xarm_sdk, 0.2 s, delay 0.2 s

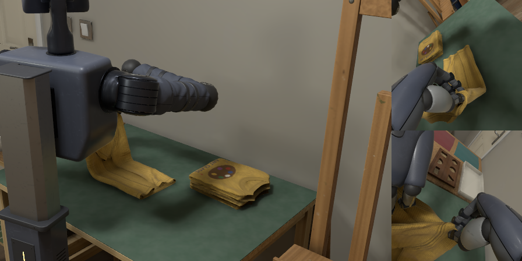R 477 121 190, 0 2 -100, 43 90 2, 0, tips 15 34 124, 21 49 125, 5 48 126, -12 47 122, -27 49 110. L 334 159 189, 1 2 -100, 10 99 2, 0, tips 17 -45 124, 23 -59 126, 5 -53 126, -12 -48 122, -28 -50 109. Base. Camera -1030 -872 858, 85 37 -38, 41 -91 3
right.set_servo_cartesian([477.4, 120.8, 189.8, 179.1, -0.2, 154.7])
right.set_gripper_position(3)
right.move_thumb(14.8, 33.5, 123.9)
right.move_index(21.5, 49.4, 125.4)
right.move_middle(4.6, 48.3, 126.3)
right.move_ring(-12.4, 46.9, 121.7)
right.move_little(-27.2, 49.3, 109.6)
left.set_servo_cartesian([334.3, 159.3, 188.8, 179.1, 0.4, 174.3])
left.set_gripper_position(0)
left.move_thumb(17.4, -44.7, 124.1)
left.move_index(23.2, -58.6, 125.9)
left.move_middle(5.0, -52.7, 125.9)
left.move_ring(-12.0, -48.2, 121.9)
left.move_little(-27.8, -50.3, 109.4)
base.move(0.0, 0.0, 0.0)

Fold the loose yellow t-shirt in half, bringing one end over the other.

right.set_servo_cartesian([466.7, 84.4, 191.8, 176.7, -0.8, 154.6])
right.set_gripper_position(0)
right.move_thumb(20.8, 76.6, 99.9)
right.move_index(17.9, 23.8, 111.9)
right.move_middle(5.1, 34.2, 118.2)
right.move_ring(-12.4, 46.8, 121.7)
right.move_little(-27.1, 50.1, 109.6)
left.set_servo_cartesian([323.9, 122.8, 191.6, 176.7, 0.5, 174.3])
left.move_thumb(21.3, -84.6, 98.1)
left.move_index(19.1, -33.0, 113.7)
left.move_middle(5.1, -39.0, 118.0)
left.move_ring(-12.0, -48.4, 122.0)
left.move_little(-27.1, -51.2, 108.7)
